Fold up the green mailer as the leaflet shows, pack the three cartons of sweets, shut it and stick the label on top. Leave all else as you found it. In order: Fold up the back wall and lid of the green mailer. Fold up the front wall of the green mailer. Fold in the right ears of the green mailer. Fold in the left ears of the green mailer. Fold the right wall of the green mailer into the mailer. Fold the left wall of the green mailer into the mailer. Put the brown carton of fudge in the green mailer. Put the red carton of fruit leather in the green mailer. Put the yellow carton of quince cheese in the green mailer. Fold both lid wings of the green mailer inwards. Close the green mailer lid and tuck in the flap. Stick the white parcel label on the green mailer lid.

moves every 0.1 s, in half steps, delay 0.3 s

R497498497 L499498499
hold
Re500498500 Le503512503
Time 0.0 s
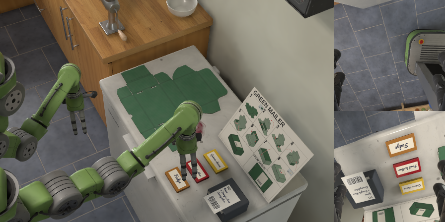C552 R526847470500600500479500598126t518426647i518574647m482574647r482426647e466803426 L421880541500600500521500402126t518574647i518426647m482426647r482574647e383835476

hold
Le503510503
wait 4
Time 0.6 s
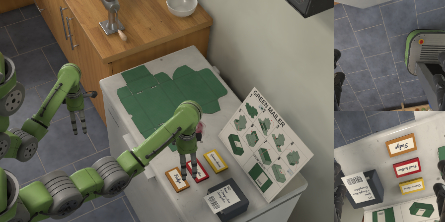C552 R526848471500600500479500598126t518426647i518574647m482574647r482426647e466804426 L422880541500600500521500402126t518574647i518426647m482426647r482574647e383837477

hold
B503506503
B508515509
B513525515
B517533520
B521541524
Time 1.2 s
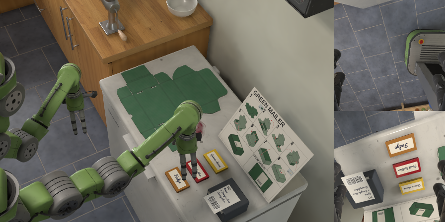C552 R526847472500600500478500598126t518426647i518574647m482574647r482426647e467804430 L421879542500600500522500402126t518574647i518426647m482426647r482574647e383837480

B524548528
B526552530
B527555532
L496498496 B528556533
B528555533
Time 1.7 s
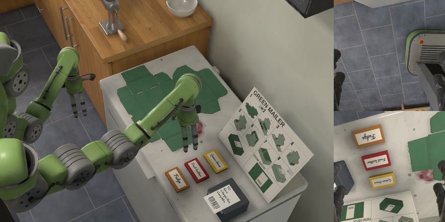C552 R527848510500600500470500595126t518426647i518574647m482574647r482426647e472804464 L417880570500600500530500405126t518574647i518426647m482426647r482574647e384837506

B526552531
B524549529
B521542525
B518535520
B514526515
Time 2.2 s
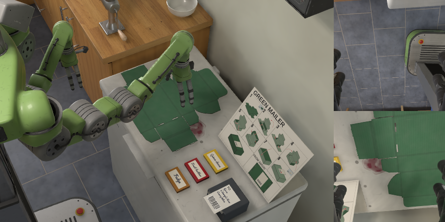C552 R523848556500600500459500591126t518426647i518574647m482574647r482426647e473804499 L407880603500600500541500409126t518574647i518426647m482426647r482574647e382837532

B509517510
hold
hold
hold
hold
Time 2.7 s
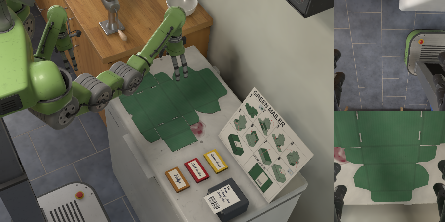C552 R518848585500600499453501588126t518426647i518574647m482574647r482426647e472804525 L399880624500600499547500412126t518574647i518426647m482426647r482574647e379837551

hold
hold
hold
hold
hold
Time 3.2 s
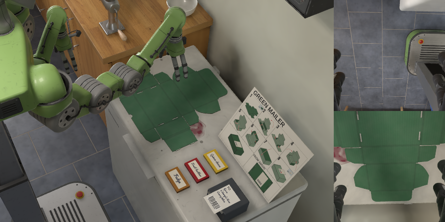C552 R518847584500600500453500588126t518426647i518574647m482574647r482426647e472804525 L399880623500600500547500412126t518574647i518426647m482426647r482574647e379837551

hold
R497500494 L499500496
R497512497e501510501 L499512499e501514504
R499528499e501526501 L500528500e501530504
R499540499e501538501 L500542500e501540501
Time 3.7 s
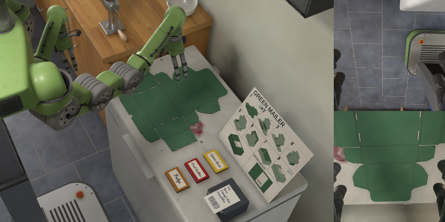C552 R518847585500600500453500588126t518426647i518574647m482574647r482426647e472804525 L399880623500600500547500412126t518574647i518426647m482426647r482574647e379837551

R500548497e500542500 L499550499e500544500
R499548496e500542500 L499548496e500544500
R499540496e500540500 L499540496e500542500
R499538496e501540501 L499538496e501542501
R499538496e501540501 L500540497e500544503
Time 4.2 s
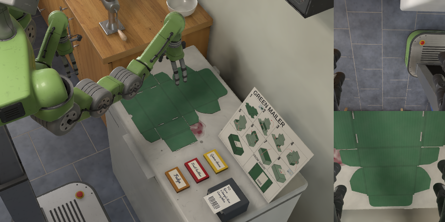C552 R518858585500600500453500588126t518426647i518574647m482574647r482426647e472814525 L398890624500600499547500412126t518574647i518426647m482426647r482574647e379847551

R497540497e501540501 L500540497e500544503
R497540497e501540501 L499540499e500542503
R499536496e501538501 L499536499e500540503
R499526496e503534503 L500526497e501534504
L500510497
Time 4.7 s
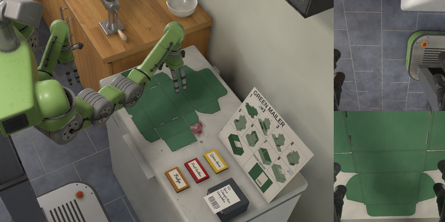C552 R518869585500600500453500588126t518426647i518574647m482574647r482426647e472826525 L399902623500600500547500412126t518574647i518426647m482426647r482574647e379859551

hold
hold
hold
hold
R503494497478484485500t500502500i500498500m500498500r500502500 L512486492503510500500t500498500i500502500m500502500r500498500
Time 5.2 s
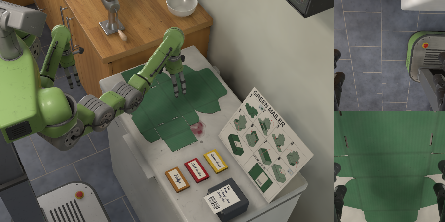C552 R518874585500600500453500588126t518426647i518574647m482574647r482426647e472830525 L399906623500600500547500412126t518574647i518426647m482426647r482574647e379863551

R504486496457470469500t500508500i500492500m500492500r500508500 L525468485506520497500t500495500i500505500m500505500r500495500
R503480497453464461500t500512500i500488500m500488500r500512500 L535454482510530496500t500495500i500505500m500505500r500495500e496496490
R503482494459466459500t500511500i500489500m500489500r500511500 L540448479510536496500t500498500i500501500m500501500r500499500e497502494
R505484493479472454500t500508500i500489500m500489500r500511500 L542448478510534496500t500493502i500510503m500510503r500490503
R503488492501476450500t500506500i500489500m500489500r500511500 L539454478509532498500t500499500i500502500m500502500r500498500
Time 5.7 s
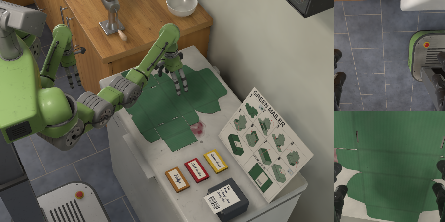C552 R519872584515597481443524578120t518432647i518568647m482568647r482432647e467823532 L402902622501600503538502407125t518570647i518430647m482430647r482570647e378863550

R502488487511476449500t500505500i500489500m500489500r500511500 L542458478509532498500t500497501i500507502m500507502r500493502
R505486485511472444500t500505500i500489500m500489500r500511500 L550456478510538496500t500503499i500496498m500496498r500504498
R508482485502468441500t500507500i500489500m500489500r500511500 L558462477512542495500t500497501i500504501m500504501r500496501
R511478485487462444500t500508500i500489500m500489500r500511500 L566472477513546493500t500501499i500496498m500496498r500504498
R516472485471458448500t500509500i500489500m500489500r500511500 L570480479513546493500t500501499e502504509
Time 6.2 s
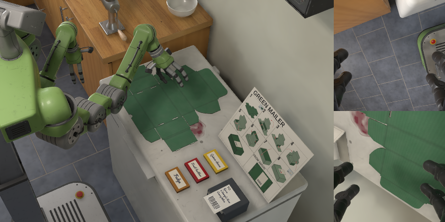C552 R522868583560578483444556561090t518445647i518550647m482550647r482449647e453847525 L414889617506599512506512401114t518566648i518436648m482436648r482564648e377861549

R519474485461460449500t500509500i500488500m500488500r500512500 L573490479512546495500e504500507
R520476484457464450500t500509500i500488500m500488500r500512500 L574496480514546495500e504500507
R519478482454466453500t500509500i500489500m500489500r500511500e488530470 L574498480514546495500e509512510
R521478481451466453500t500511500i500494500m500494500r500506500e485540440 L573498479513546493500
R523480481451466453500t500512499i500496499m500496499r500504499 L574500480513546493500
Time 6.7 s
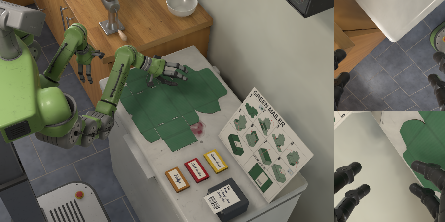C552 R527861580592540499462588527060t518457647i518534647m482534647r482466647e443863511 L433883612517597519465524409119t518567647i518433646m482433646r482567646e378861551

R523484481449470454500t500502499i500496499m500496499r500504499 L574500480514544495500
R522484482447474454500t500508498i500485496m500485496r500515496 L574498480514544495500
R522490480445476455500t500504500i500499500m500499500r500501500 L574500480516546496500
R523492481445478455500i500503501m500503501r500497501 L574500480519546496500
R523496481442480455500t500501501 L573498482523544498500
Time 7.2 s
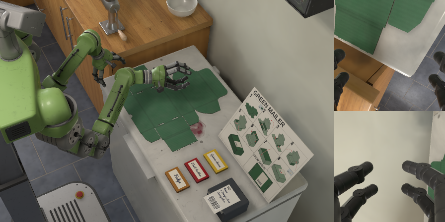C552 R534855576598504518501597476038t518470646i518524646m482524646r482476646e440872496 L454883607529593522432536436119t518567647i518432646m482432646r482568646e384866555

R523498481441484457500 L573498482525542501500
R523502481442484458500 L574500480530542503500
R523506481441484459500i500501500m500501500 L574500480532542503500
R523508481441486462500 L572500480532542503500
R522510482443488465500 L567500481531538504500
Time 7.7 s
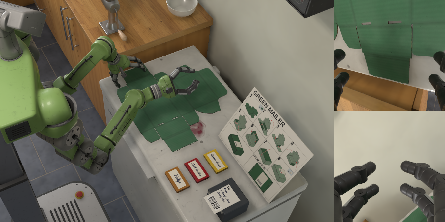C552 R540853573590481539542563434032t518475647i518524647m482524647r482476647e440876484 L476883602539588526413545478119t518567647i518432646m482432646r482568646e393869558

R520512484448488467500 L561500484530536503500
R516510488459490476500 L549500488524528502500
R510506491470492482500 L536500492517520501500
R507502490472494485500 L529500493514518501500
R507504490472494485500 L527500494514518501500
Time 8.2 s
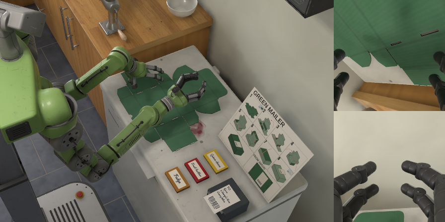C552 R547857569577480560562506422033t518475647i518524647m482524647r482476647e442875479 L495884598546582535412541523119t518567647i518432646m482432646r482568646e401869558

R510506491470492482500 L536500492518522502500
R517514489456488476500 L554500488525530504500
R523522487442484472500 L569502483531538504500
R526528484437482471500 L574502480532542503500
R523530484436482472500 L571500483532542503500
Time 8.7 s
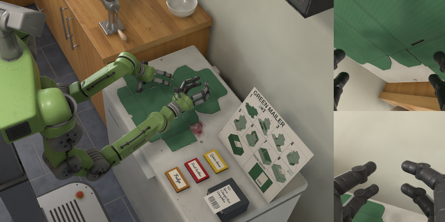C552 R549859567570487570566473430033t518475647i518524647m482524647r482476647e444868477 L505884596552577538417533546119t518567647i518432646m482432646r482568646e406869557

R522528485435480473500 L570500484532542503500
R520530487434478476500 L566506486532538503500
R522530488434476479500 L551518488525532501500
R522532488434474482500 L536532492517522501500
R520532489434472485500 L516540496508510500500
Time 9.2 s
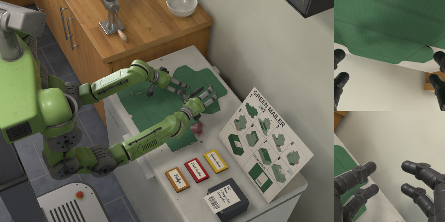C552 R556869564556516581560425473033t518475647i518525647m482525647r482476647e453861478 L526885592563568538441510580119t518567647i518432646m482432646r482568646e415867557

R520530489434470487500 L501540499
R519528491434470490500e561402534 L497536500e494506500
R516532494441474495500 L497530500503500500500e497510500
R507540496459482497500 L497524500e499508499
R503554497476490500500 L496526498501500501500e500504500
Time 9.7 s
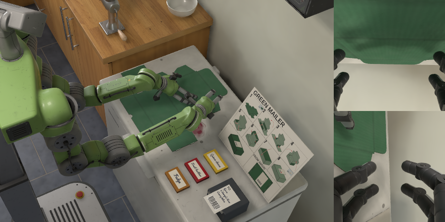C552 R562879560542556571545419538033t518475647i518525647m482525647r482476647e467846484 L533894590567565537452500588119t518567647i518432646m482432646r482568646e415868557

R500552500490496501500 L497530500503500503500
R499546499 L496534501i500500501
R500528500 L496536501504500507500
hold
Li500500501
